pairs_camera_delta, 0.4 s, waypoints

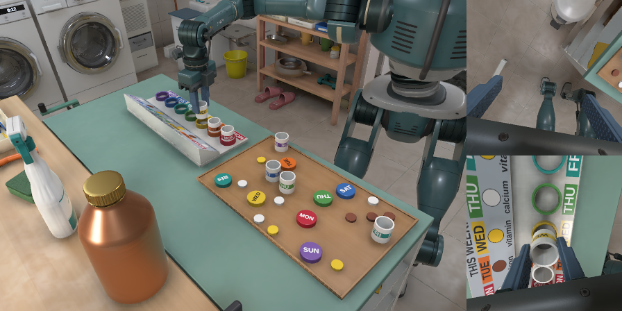R -93 -143 1026, 4 78 63, 55 -54 63, 34. L 532 10 531, 5 78 62, -89 -25 38, 110. Base. Camera 596, -5 -78 -62

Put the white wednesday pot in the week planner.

R: position x=+3 y=+17 z=+14 grip=-1 | L: position x=+0 y=+0 z=+0 | base forward=+0 left=+0 turn_left=+0.0
